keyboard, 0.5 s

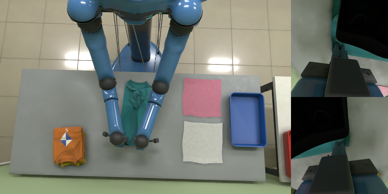R -136 1426 -22, 3 100 -2, -12 -2 -99, 3. L -22 1424 -37, -3 100 -2, 12 3 99, 7. Base. Camera 1452, 1 99 17, 100 -1 0

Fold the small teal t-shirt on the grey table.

R> d2 r44 w20 k6 x2 L> d2 r44 w19 k5 j1 x5
